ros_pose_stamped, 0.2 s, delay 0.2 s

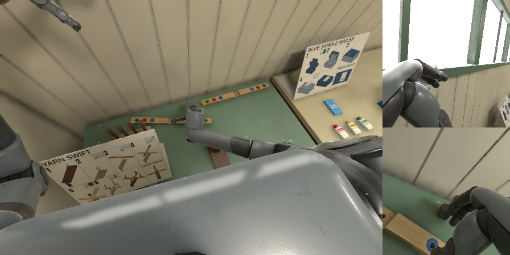R 518 -107 75, 9 3 -100, 97 -25 8, 49, tips 17 14 124, 26 79 125, 6 79 125, -15 79 121. L 520 111 638, -6 -82 -57, -83 36 -43, 96, tips 17 13 122, 29 -106 123, 6 -107 125, -18 -107 121. Base. Head -14 64. Camera 109 -15 791, 42 -11 -90, -25 -97 0
right_pose: {position: {x: 0.5182, y: -0.1069, z: 0.0754}, orientation: {x: 0.789, y: 0.613, z: 0.046, w: 0.015}}
right_gripper: {position: 0.0486}
right_thumb: {thumb_x: 0.0166, thumb_y: 0.0142, thumb_z: 0.1239}
right_index: {index_x: 0.0265, index_y: 0.0792, index_z: 0.1251}
right_middle: {middle_x: 0.0056, middle_y: 0.0793, middle_z: 0.1248}
right_ring: {ring_x: -0.0155, ring_y: 0.0793, ring_z: 0.1212}
left_pose: {position: {x: 0.5196, y: 0.1114, z: 0.6379}, orientation: {x: 0.402, y: -0.788, z: 0.398, w: 0.242}}
left_gripper: {position: 0.0960}
left_thumb: {thumb_x: 0.0168, thumb_y: 0.0126, thumb_z: 0.1220}
left_index: {index_x: 0.0291, index_y: -0.1060, index_z: 0.1235}
left_middle: {middle_x: 0.0056, middle_y: -0.1069, middle_z: 0.1246}
left_ring: {ring_x: -0.0180, ring_y: -0.1070, ring_z: 0.1210}
base: {forward: 0.0000, left: 0.0000, turn_left: 0.000}
head: {pan: -0.250, tilt: 1.120}

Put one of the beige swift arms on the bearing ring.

right_pose: {position: {x: 0.5312, y: -0.0499, z: 0.0653}, orientation: {x: 0.790, y: 0.613, z: 0.007, w: -0.002}}
right_gripper: {position: 0.0487}
right_thumb: {thumb_x: 0.0165, thumb_y: 0.0144, thumb_z: 0.1239}
right_index: {index_x: 0.0267, index_y: 0.0793, index_z: 0.1251}
right_middle: {middle_x: 0.0056, middle_y: 0.0795, middle_z: 0.1248}
right_ring: {ring_x: -0.0158, ring_y: 0.0795, ring_z: 0.1212}
left_pose: {position: {x: 0.5203, y: 0.1118, z: 0.6375}, orientation: {x: 0.402, y: -0.788, z: 0.398, w: 0.243}}
base: {forward: -0.0001, left: 0.0000, turn_left: 0.000}
